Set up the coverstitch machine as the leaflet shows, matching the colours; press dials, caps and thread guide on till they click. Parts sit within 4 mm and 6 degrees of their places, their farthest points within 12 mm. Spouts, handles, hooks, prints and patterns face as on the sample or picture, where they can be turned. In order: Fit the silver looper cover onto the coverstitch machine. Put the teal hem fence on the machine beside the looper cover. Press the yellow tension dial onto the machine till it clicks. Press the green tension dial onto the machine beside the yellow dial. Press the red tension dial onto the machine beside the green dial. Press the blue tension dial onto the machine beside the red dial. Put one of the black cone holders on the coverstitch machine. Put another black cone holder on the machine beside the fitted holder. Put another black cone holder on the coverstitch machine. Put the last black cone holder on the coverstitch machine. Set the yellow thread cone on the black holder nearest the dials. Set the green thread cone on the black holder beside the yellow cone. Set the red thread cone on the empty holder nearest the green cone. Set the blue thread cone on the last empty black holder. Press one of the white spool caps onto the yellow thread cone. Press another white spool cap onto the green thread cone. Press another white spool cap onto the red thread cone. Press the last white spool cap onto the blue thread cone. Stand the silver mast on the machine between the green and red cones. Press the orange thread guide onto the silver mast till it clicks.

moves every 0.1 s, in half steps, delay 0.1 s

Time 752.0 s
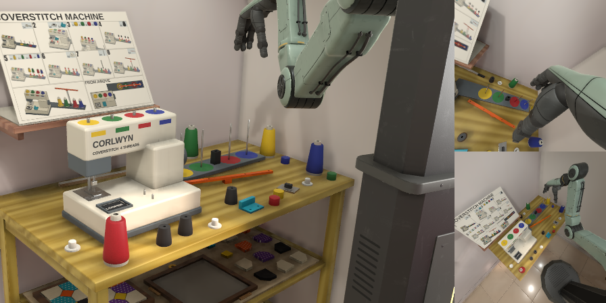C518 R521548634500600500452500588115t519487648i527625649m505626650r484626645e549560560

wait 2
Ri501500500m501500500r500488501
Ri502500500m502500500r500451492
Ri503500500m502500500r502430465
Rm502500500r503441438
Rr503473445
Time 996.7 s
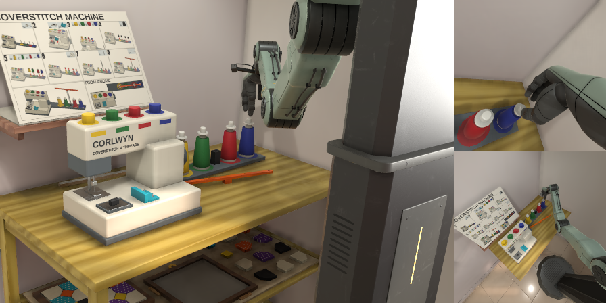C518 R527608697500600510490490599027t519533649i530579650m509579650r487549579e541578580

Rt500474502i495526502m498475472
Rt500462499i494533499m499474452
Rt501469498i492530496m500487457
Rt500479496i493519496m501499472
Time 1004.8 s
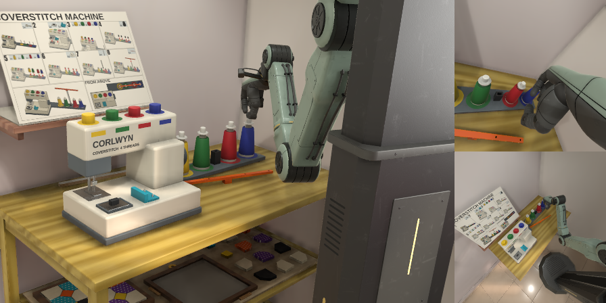C518 R520605658492599510475488596012t522535628i524579630m508553589r487549580e551608560

R502500501 B502500527
B501500515
R504500500
hold
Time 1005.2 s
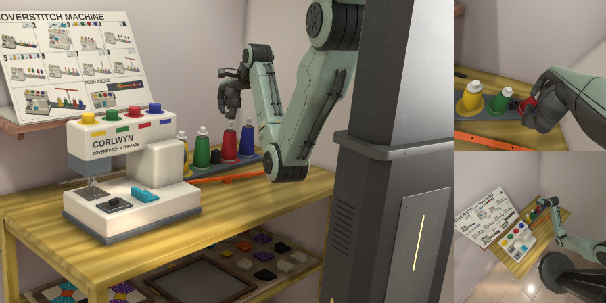C518 R506605654491599509467488594012t522535628i524579630m508553589r487549580e545608559

hold
hold
R482504503500494500500
R462508505500488500500
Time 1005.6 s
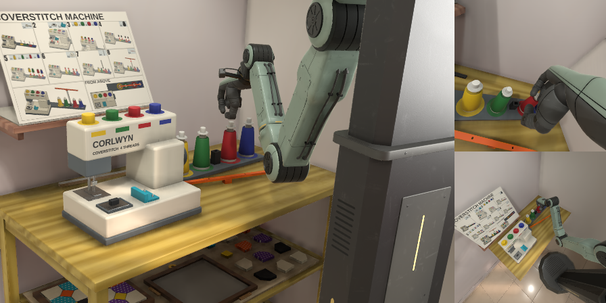C518 R506605654491599509467488594012t522535628i524579630m508553589r487549580e545608559

R441514508499482502500
R425518510499478502500
R414524513499474502500
R405532516501470503500
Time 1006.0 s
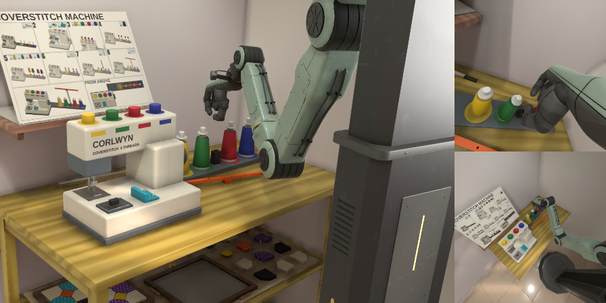C518 R491608656489599507453489588012t522535628i524579630m508553589r487549580e540605563

R407544520501470503500
R416554526501472503500
R427562530501472503500
R437570534500476504500
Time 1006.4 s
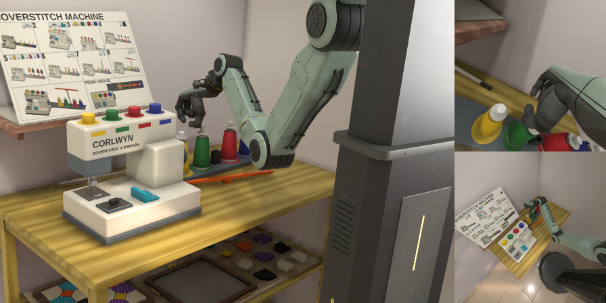C518 R474617660487599504437489576012t522535628i524579630m508553589r487549580e535601567

R439574530500478504500
R441572522501482503500
R445560506501486503500
R449546487503492502500
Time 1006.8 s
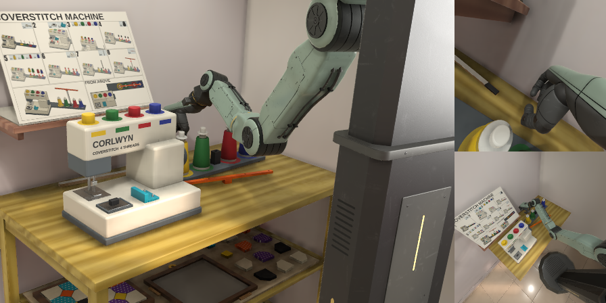C518 R460633666486599500424489565012t522535628i524579630m508553589r487549580e530595574

R452532475
R453524466504500500500
R457520464503502499500
R459520463503506499500
